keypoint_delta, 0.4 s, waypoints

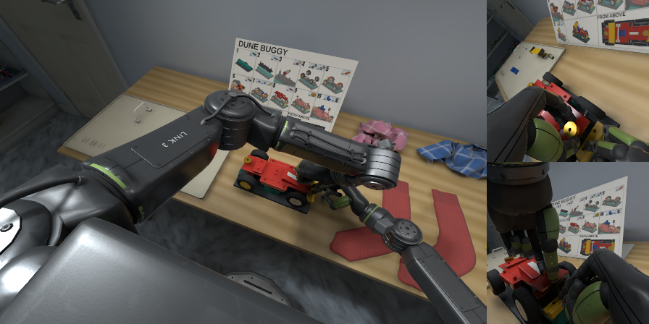R 214 560 293, -81 52 28, 8 -37 93, 0, tips 21 44 80, 18 42 122, 6 43 75, -10 40 66, -22 39 60. L 190 525 302, 0 100 -1, 67 -1 -74, 18, tips 15 -31 123, 23 -64 124, 6 -63 124, -10 -41 63, -21 -39 57. Base. Head 22 55. Camera 624, 0 82 58, 100 0 0

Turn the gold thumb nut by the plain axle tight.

R502505499501502500501502500t500500499i499497499m500500500r500500500l500500500 L501500502471500507528500494t501490497i500505499m500504499r500500496l501499497 B500500500
